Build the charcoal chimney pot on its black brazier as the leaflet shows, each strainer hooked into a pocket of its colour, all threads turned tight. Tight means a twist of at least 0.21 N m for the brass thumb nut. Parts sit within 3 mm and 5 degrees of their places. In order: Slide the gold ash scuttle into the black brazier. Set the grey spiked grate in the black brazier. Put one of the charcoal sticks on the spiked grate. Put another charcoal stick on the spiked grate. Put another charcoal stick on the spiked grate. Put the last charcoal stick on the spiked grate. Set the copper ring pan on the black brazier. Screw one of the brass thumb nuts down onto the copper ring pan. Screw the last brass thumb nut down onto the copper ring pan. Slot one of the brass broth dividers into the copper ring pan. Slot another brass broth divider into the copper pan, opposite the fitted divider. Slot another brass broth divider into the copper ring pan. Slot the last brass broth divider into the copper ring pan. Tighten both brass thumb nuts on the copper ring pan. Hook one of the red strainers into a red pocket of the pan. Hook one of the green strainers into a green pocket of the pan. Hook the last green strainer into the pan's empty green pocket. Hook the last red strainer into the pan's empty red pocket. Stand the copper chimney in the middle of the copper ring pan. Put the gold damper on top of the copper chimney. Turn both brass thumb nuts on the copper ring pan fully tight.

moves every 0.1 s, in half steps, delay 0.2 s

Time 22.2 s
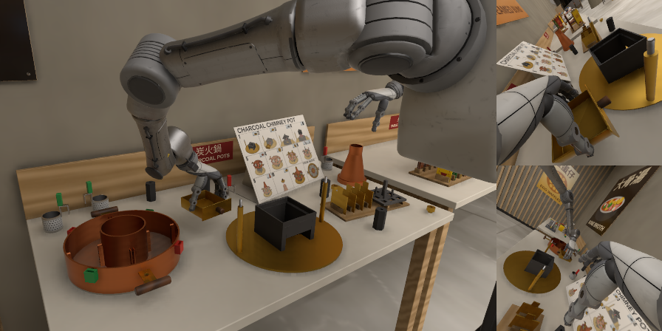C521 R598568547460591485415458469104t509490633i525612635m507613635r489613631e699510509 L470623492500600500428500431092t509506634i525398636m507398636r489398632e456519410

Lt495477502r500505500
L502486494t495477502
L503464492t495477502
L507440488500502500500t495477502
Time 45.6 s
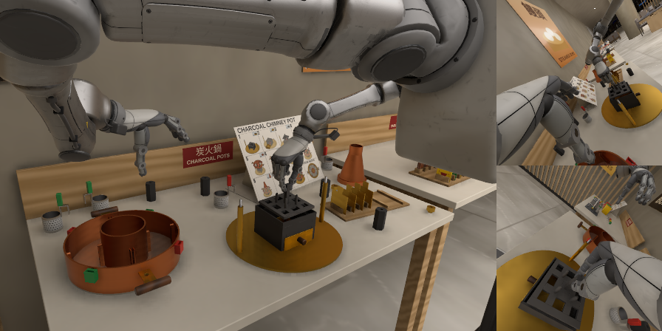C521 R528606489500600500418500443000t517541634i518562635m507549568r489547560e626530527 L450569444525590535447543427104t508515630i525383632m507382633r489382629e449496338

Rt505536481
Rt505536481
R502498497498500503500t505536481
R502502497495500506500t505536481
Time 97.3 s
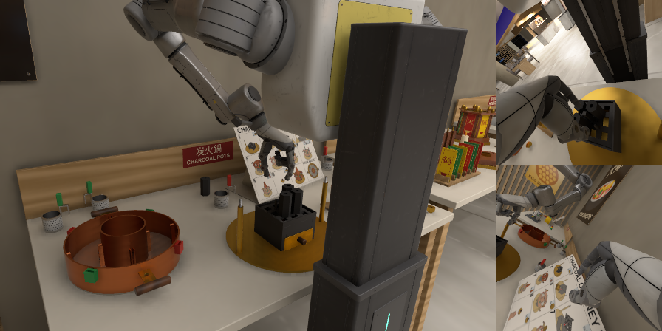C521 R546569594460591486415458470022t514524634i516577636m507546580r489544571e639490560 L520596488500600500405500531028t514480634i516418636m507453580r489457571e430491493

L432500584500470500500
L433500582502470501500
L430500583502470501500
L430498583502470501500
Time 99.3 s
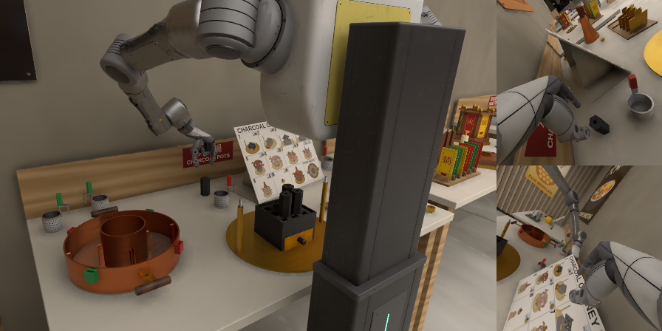C521 R545569594460591486415458470022t514524634i516577636m507546580r489544571e639489560 L458617564501600499422500437028t514480634i516418636m507453580r489457571e420520481

L500500497
hold
hold
hold
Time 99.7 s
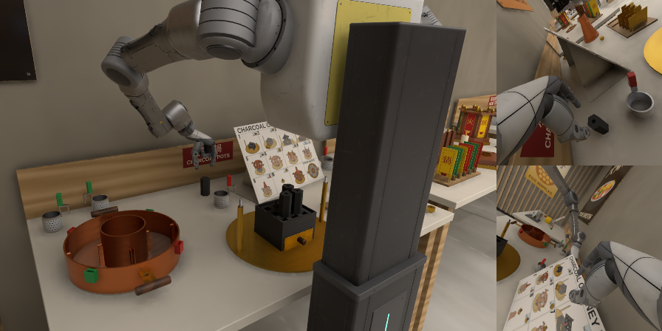C521 R545569594460591486415458470022t514524634i516577636m507546580r489544571e639489560 L458618564500600499422500437028t514480634i516418636m507453580r489457571e420521480

hold
hold
L498496496
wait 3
L499520494
L498540493
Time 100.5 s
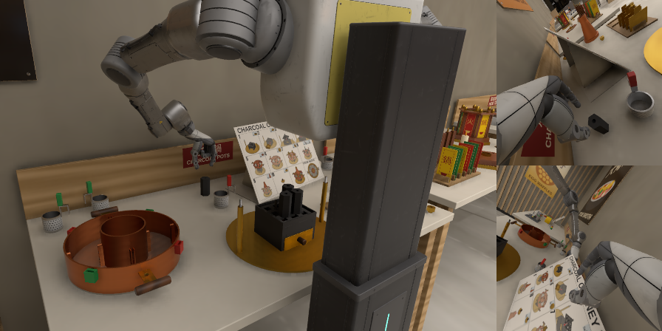C521 R545569594460591486415458470022t514524634i516577636m507546580r489544571e639489560 L458618564500600499422500437028t514480634i516418636m507453580r489457571e420521480

L498550493
L498546496
L498542496
L500532497
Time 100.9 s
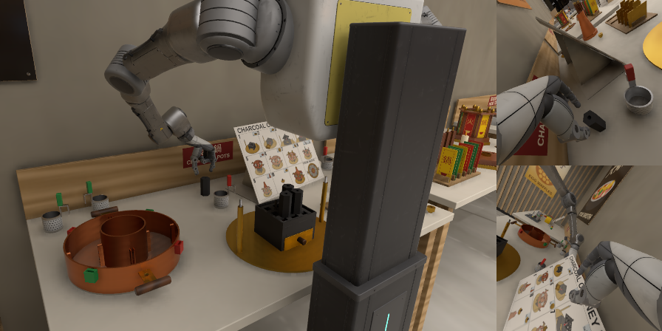C521 R545569594460591486415458470022t514524634i516577636m507546580r489544571e639489560 L458625564500600499422500437028t514480634i516418636m507453580r489457571e422527480

L501518496
hold
hold
hold
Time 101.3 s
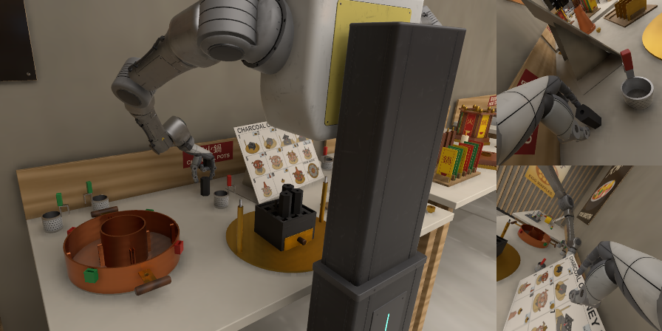C521 R545569594460591486415458470022t514524634i516577636m507546580r489544571e639489560 L457632564500600499422500437028t514480634i516418636m507453580r489457571e425533480

Lt500498500i500502500
Lt501495500i500506500
hold
Lt501495500i500506500
Lt501496500i500506500
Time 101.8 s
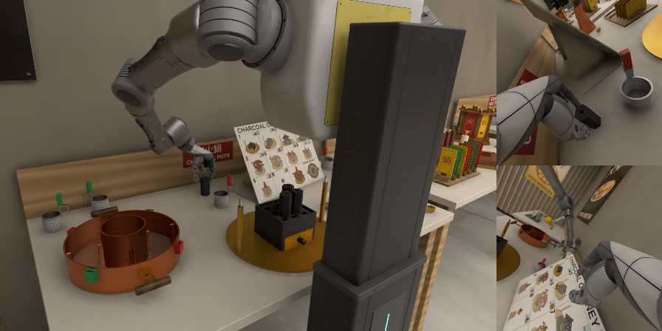C521 R545569594460591486415458470022t514524634i516577636m507546580r489544571e639489560 L457632564500600499422500437026t514478634i516420636m507453580r489457571e425533480

L500498497t501496500i500506500
Lt501496500i500506500
Lt500500499i500502500
Lt501491498i502511497m500500499r500500499
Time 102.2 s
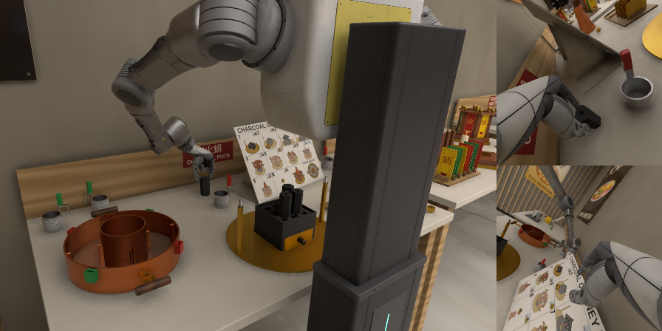C521 R545569594460591486415458470022t514524634i516577636m507546580r489544571e639489560 L457632564500600499422500437017t515473634i516427636m507453580r489457571e425533480

Lt501481495i503520494m500500496r500500497
Lt502474492i504526491
Lt503474492i504524491m500500497r500500497
L500492497t502473492i504525491m500500497r500500497
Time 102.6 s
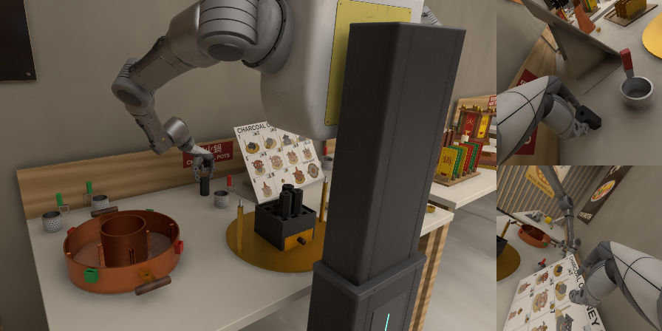C521 R545569594460591486415458470022t514524634i516577636m507546580r489544571e639489560 L457632564500600499422500437016t515473634i517429636m507453579r489457571e425534480

L502472497500496500500t502474492m500500497r500500497
L504450495500490500500t502474492m500500497r500500497
L509422492500482500500t502474492m500500497r500499497
L515402487500474500500t502474492m500500497r500499497
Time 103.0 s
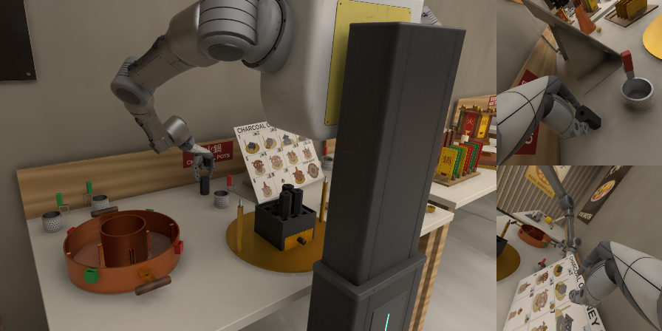C521 R545569594460591486415458470022t514524634i516577636m507546580r489544571e639489560 L458630564500600499423500436014t515472634i516430635m507453574r489457566e424531480

L526390482500468500500t502474492m500500497r500499497
L538394477500468500500t502474492m500500497
L551400471500468500500t502474492m500499498r500499498
L561410464500468500500t502474492m499499498
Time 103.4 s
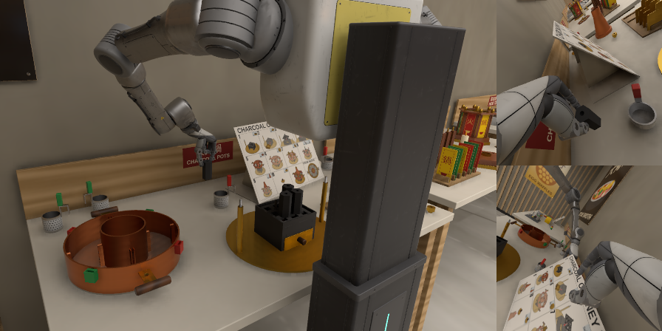C521 R545569594460591486415458470022t514524634i516577636m507546580r489544571e639489560 L461612562500600500436500423014t515472634i516430635m507452570r489456563e417510480

L572422457498468499500t502474492r500498499
L581438451498468499500t502474492
L586456448500470500500t502474492
L585476450500472500500t502474492
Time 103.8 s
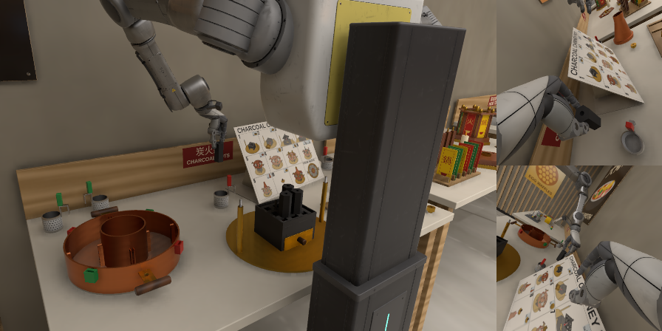C521 R546569594460591486415458470022t514524634i516577636m507546580r489544571e639490560 L474593555500600500456500410015t515472634i516430635m507452568r489454561e423480485

L564498461500478500500t502474492e549490531
L537514475499484502500t502474492e522520520
L514514485t502474492e507524511
L503506492500498500500t502474492
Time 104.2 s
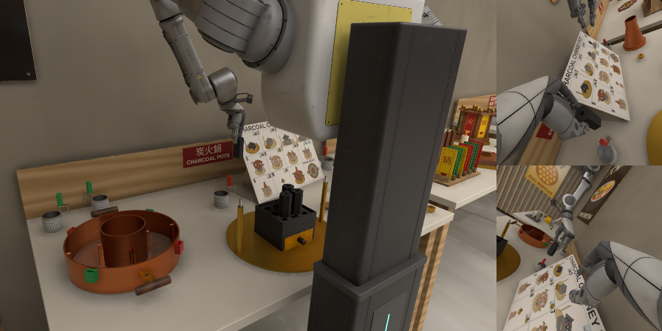C521 R546569594460591486415458470022t514524634i516577636m507546580r489544571e639490560 L490587546500600500475500403015t515472634i516430635m507452568r489453560e437468493

Lt502474492
Lt502474492
Lt502474492
Lt502474492
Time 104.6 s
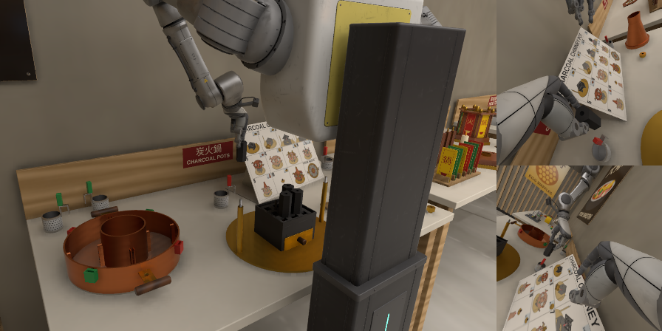C521 R545569594460591486415458470022t514524634i516577636m507546580r489544571e639490560 L492590544500600500479500402015t515472634i516430635m507452568r489453560e437470494

Lt502474492 B497501500
Lt502474492 B487504500
Lt502474492 B473509500
Lt502474492 B460514500
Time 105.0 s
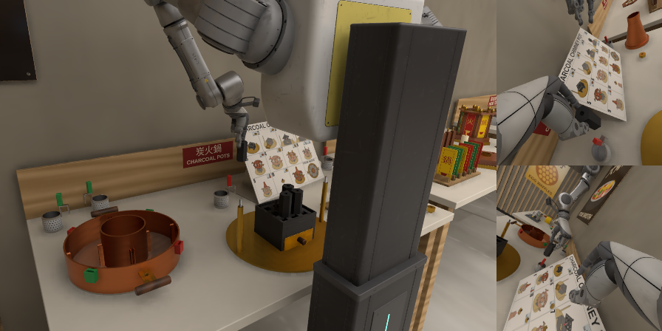C521 R546569594460591486415458470022t514524634i516577636m507546580r489544571e639490560 L492590544500600500479500402015t515472634i516430635m507452568r489453560e438470494

Lt502474492 B450517499
Lt502474491 B444519499
Lt502474491 B443520499
Lt502474492 B446519500
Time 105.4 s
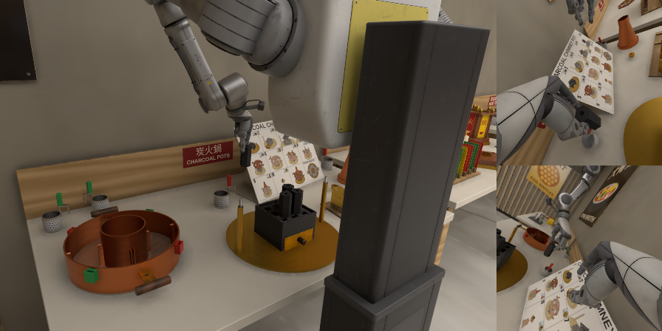C521 R549569582460591486415458470022t514524634i516577636m507546580r489544571e645489544 L496590532500600500479500402015t515472634i516430635m507452568r489453560e442470478

Lt502474492 B452516500
Lt502474492 B461513500
Lt502474492 B474509499
Lt502474492 B489504499
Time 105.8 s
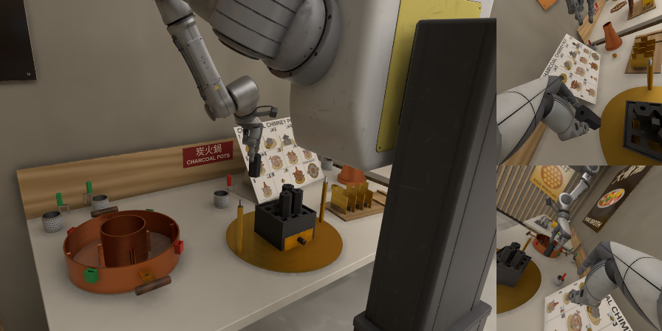C521 R557568554460591486415458470022t514524634i516577636m507546580r489544571e650490521 L504589505500600500478500402015t515471634i516430635m507452568r489453560e449471455

Lt502474492
Lt502474492
Lt502474492
Lt502474492
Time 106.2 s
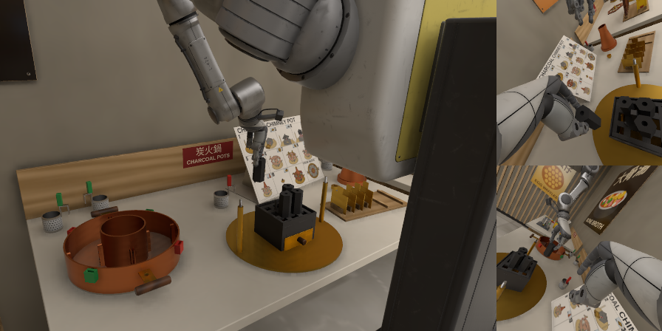C521 R559568547460591487415458470022t514524634i516577636m507546580r489544571e652490514 L506589498499600500478500402015t515471634i516430635m507452568r489453560e451471448

Lt502474492
Lt502474492
Lt502474492
Lt502474492
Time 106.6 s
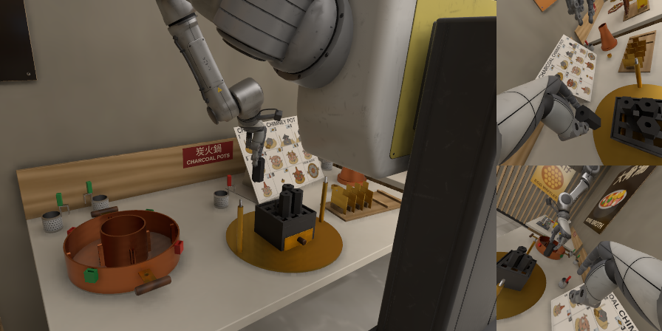C521 R559569548460591486414458470022t514524634i516577636m507546580r489544571e653490514 L506589499500600500478500402015t515471634i516430635m507452568r489453560e451470448

Lt502474492
Lt502474492
L506492492500496500500t502474492
L518482484500488500500t502474492e508496503
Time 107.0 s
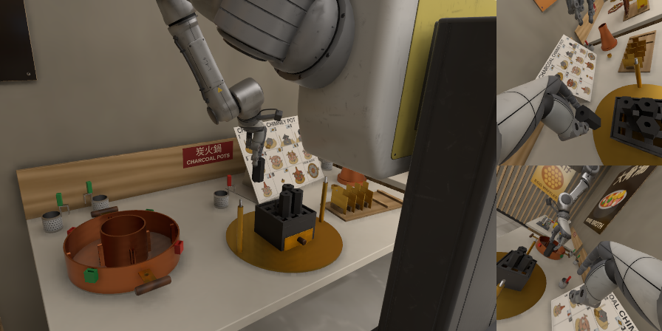C521 R559569548460591486414458470022t514524634i516577636m507546580r489544571e653490514 L506590499500600500478500402015t515471634i516430635m507452568r489453560e451471448

L534480473500480500500t501474492e509504507
L549490462500472500500t501474492e519520518
L556506457500468500500t501474492e539532531
L549526462500470500500t501474492e546542536
